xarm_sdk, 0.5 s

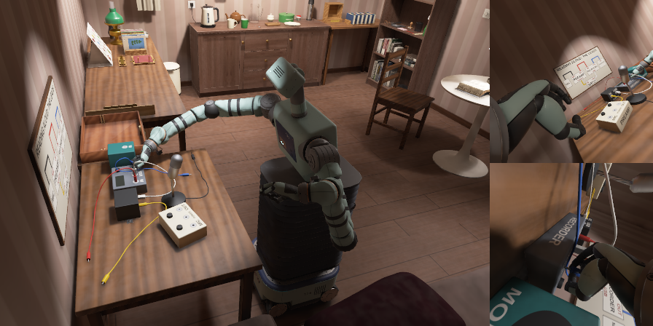R 790 -235 61, 89 0 -46, 4 100 6, 0, tips 10 33 88, 15 49 91, 6 38 53. L 380 382 263, 47 -46 -76, -79 17 -59, 15, tips 14 -20 91, 14 -59 92, 5 -37 62. Base. Camera 773 1215 998, -29 -78 -55, -94 33 4
right.set_servo_cartesian([790.5, -235.3, 60.8, 172.1, 62.1, 170.9])
right.set_gripper_position(0)
right.move_thumb(9.8, 33.2, 88.4)
right.move_index(15.2, 49.1, 91.2)
right.move_middle(5.6, 37.8, 52.8)
left.set_servo_cartesian([379.7, 382.1, 262.7, -141.9, -16.3, -114.8])
left.set_gripper_position(161)
left.move_thumb(14.1, -19.9, 90.6)
left.move_index(14.0, -58.7, 91.6)
left.move_middle(4.6, -36.8, 62.0)
base.move(0.0, 0.0, 0.0)

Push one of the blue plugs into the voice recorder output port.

right.set_servo_cartesian([788.8, -237.3, 51.7, 172.3, 62.2, 171.1])
right.move_thumb(17.4, 52.0, 77.6)
right.move_index(19.2, 29.6, 79.4)
right.move_middle(5.6, 37.7, 52.9)
left.set_servo_cartesian([379.2, 381.4, 263.6, -141.9, -16.2, -114.8])
left.set_gripper_position(162)
left.move_thumb(13.5, -19.1, 90.8)
left.move_index(13.9, -58.6, 91.6)
